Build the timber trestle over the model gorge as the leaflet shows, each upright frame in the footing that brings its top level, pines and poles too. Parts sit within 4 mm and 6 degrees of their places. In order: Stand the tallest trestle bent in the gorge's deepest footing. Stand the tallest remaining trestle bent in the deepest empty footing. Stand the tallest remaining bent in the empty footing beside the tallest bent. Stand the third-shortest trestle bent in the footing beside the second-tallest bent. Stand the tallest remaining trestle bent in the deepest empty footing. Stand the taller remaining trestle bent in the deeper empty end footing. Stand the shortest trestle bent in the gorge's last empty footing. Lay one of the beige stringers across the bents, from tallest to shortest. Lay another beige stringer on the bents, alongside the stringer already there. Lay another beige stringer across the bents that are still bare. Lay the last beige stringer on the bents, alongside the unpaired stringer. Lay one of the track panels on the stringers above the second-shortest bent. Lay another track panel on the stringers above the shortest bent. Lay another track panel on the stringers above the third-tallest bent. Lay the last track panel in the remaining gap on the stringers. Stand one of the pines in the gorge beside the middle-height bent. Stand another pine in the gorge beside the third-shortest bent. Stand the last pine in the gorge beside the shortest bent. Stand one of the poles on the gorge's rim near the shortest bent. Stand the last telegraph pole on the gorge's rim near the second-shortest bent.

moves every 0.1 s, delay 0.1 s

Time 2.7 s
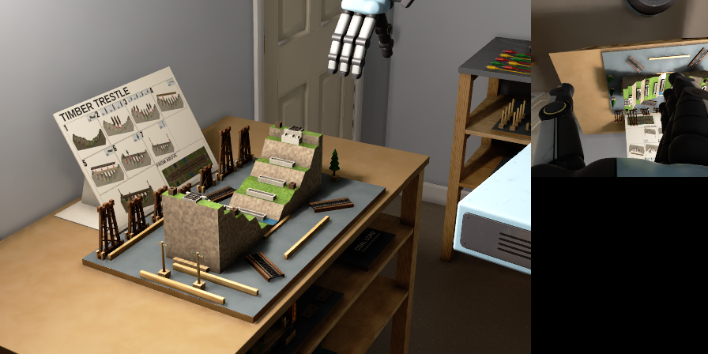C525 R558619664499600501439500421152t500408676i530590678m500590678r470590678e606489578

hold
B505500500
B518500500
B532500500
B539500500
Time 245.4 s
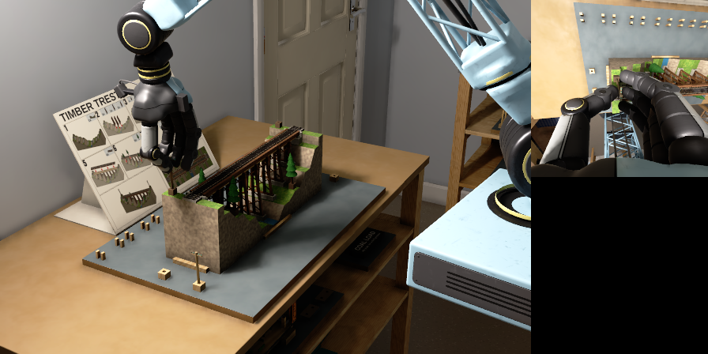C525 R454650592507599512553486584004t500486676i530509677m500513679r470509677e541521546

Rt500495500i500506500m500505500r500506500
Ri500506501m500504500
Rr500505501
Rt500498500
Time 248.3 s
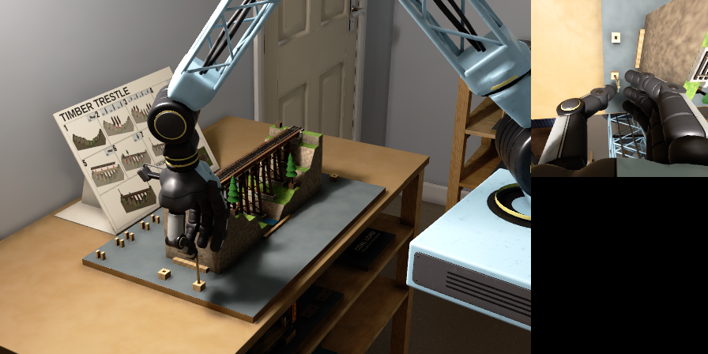C525 R468681563507599513550485585012t500481676i530517678m500517679r470517678e536524534

hold
hold
R498502501499500497500
R497505502497501495500
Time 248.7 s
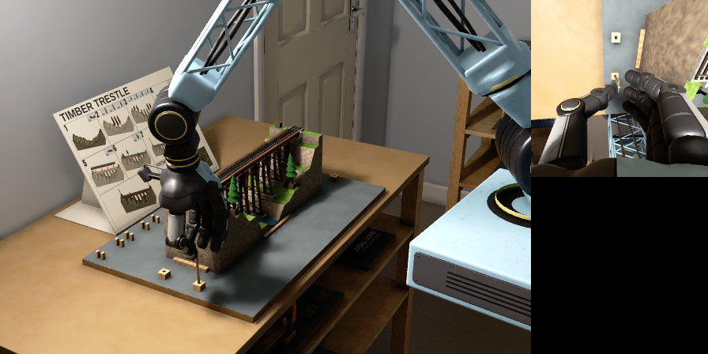C525 R469681562507599513550485585012t500481676i530517678m500517679r470517678e536524534

R497510502498501496500
R499512501
R500511499
R500509500
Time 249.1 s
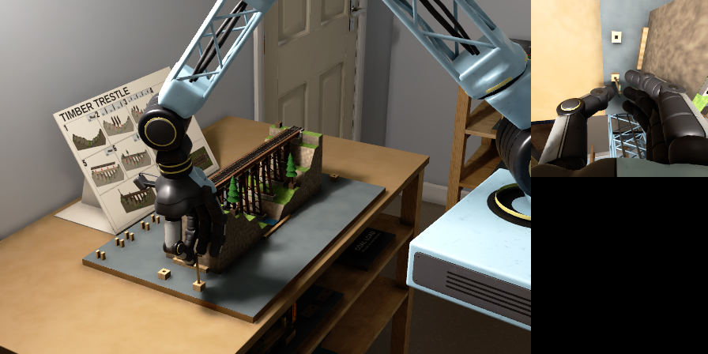C525 R468685563512599511550484585012t500481676i530517678m500517679r470517678e531528536

hold
hold
hold
hold
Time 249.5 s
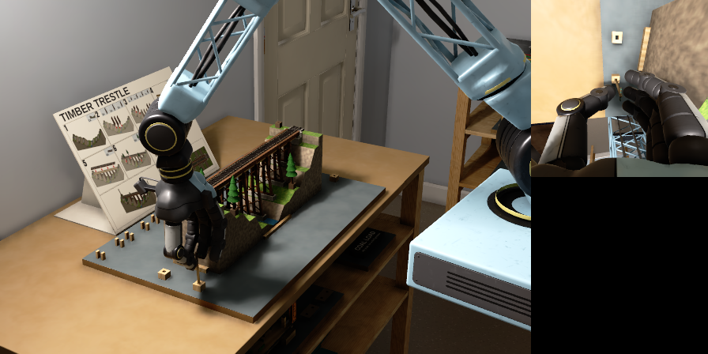C525 R468686563512599511550484585012t500481676i530517678m500517679r470517678e530529536

Rt500502500i500498500m500497500r500498500
Rt500505500i500495500m500494500r500495500
hold
Rt500505500i500495500m500494500r500495500
Rt500505500i500495500m500494500r500495500
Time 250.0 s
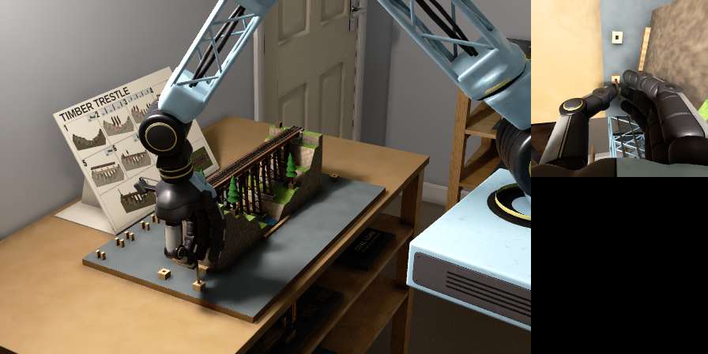C525 R468686563512599511550484585004t500485676i530513678m500512679r470513678e530529536

Rt500501500i500495500m500498499r500495500
Rt500502499i500500499m500497499r500499500
Rt500504498i500500499m500496498r500500499
R500499500
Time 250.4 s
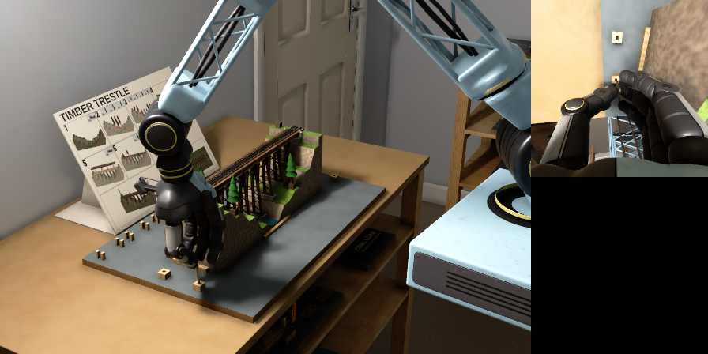C525 R468686563512599511550484585002t500486676i530509678m500511679r470509678e530529536

R500493500t500505498i500499500m500494498r500499499
R500486500
R501478501
R501471502e518485503
